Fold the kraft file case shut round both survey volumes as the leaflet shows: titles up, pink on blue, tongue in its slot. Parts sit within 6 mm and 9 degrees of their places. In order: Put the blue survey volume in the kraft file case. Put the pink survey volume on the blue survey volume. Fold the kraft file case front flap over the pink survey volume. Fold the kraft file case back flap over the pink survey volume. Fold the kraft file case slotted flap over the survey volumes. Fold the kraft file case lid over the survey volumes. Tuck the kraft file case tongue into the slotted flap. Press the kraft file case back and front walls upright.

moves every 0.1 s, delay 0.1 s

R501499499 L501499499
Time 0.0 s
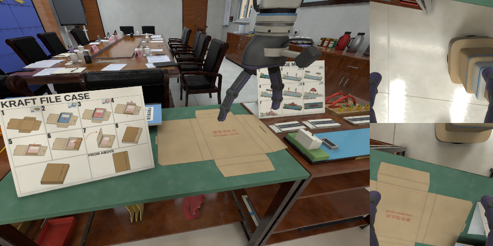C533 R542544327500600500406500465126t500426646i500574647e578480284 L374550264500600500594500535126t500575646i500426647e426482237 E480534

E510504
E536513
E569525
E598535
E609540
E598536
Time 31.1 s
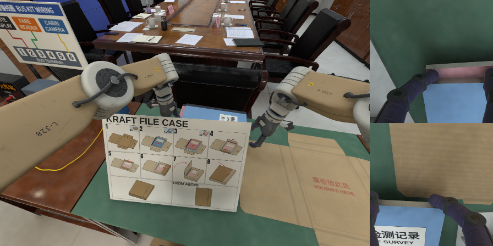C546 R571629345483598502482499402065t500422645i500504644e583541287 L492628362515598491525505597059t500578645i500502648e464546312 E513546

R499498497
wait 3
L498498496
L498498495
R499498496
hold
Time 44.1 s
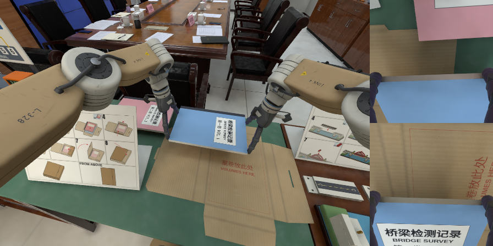C546 R567621348484599503479500402126t500426646i500574647e577539288 L491621364519598496521500598126t500575646i500426647e460541314 E513546

hold
R493497496 L509497493i500498499
R499497495 L515497492
R505498494t500501499i500499500 L520497491
R510498493 L523497490
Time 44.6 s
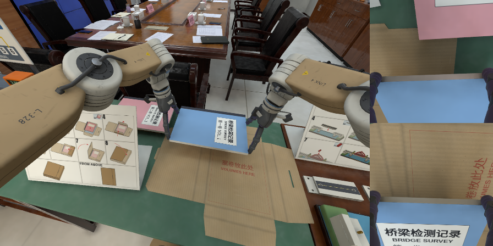C546 R568621348484599503479500402126t500425647i500574647e578538288 L492621364519598496521500598126t500574646i500426647e461541313 E513546

R513498492501499501500 L524497486500499498500
R514498491501495501500 L521499474499495499500
R513499489501491501500 L517501461499491499500
R512501488501487501500 L514501448499487499500
R510503488501485501500 L512499444500485498500
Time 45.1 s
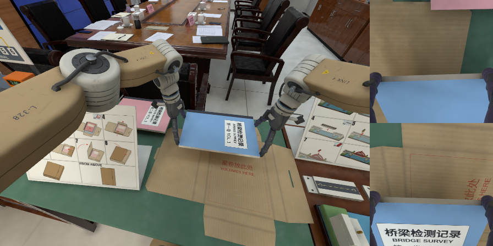C546 R577622345484599502485500401126t500426646i500574646e586536286 L501623356519598496515501599126t500575646i500426647e457542314 E513546

R507505487500484501500 L512502441500484498500
R504506487500483501500t500500501 L514504441500483498500
R498507488500483501500 L515506443499483499500
R494509487500483501500 L515508444499483499500t500499500
R493510488500484500500i500501500 L511510447499483500500i500501500
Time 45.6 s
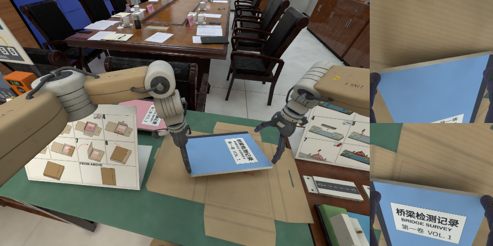C546 R581625340483598498515500401126t500426646i500573647e591535286 L507625329521598504486499599126t500576646i500425646e442552317 E513546

R491510489500485500500t500499500 L510510450499484499500
R488510489501486500500 L510510453499485500500
R485510489501486500500 L510510457499486500500
R484509489500487500500 L511509462499487500500
R484509489500488500500 L510509468499488500500
